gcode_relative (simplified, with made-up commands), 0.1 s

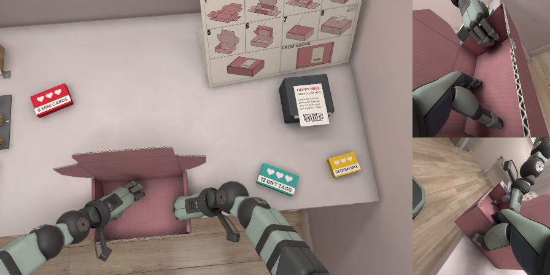R 513 -86 826, 0 4 -100, -5 100 4, 3, tips 15 31 103, 18 47 104, 3 47 104, -10 47 101. L 544 68 813, 2 -1 -100, -64 76 -2, 79, tips 12 8 104, 17 -83 106, 3 -84 104, -11 -86 102. Base. Camera 453 -122 1785, 26 -2 -97, -6 -100 1

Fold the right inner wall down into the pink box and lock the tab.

T1 G91 G1 X0.0 Y-0.2 Z-2.0 A-1.3 B-0.1 C0.2 S0.0
T1 M100 (thumb) 0.8 1.1 -0.6
T1 M100 (index) 0.4 1.3 1.2
T1 M100 (ring) -0.3 -1.1 -0.9
T2 G91 G1 X0.0 Y0.0 Z0.0 A0.0 B0.0 C0.0 S77.0
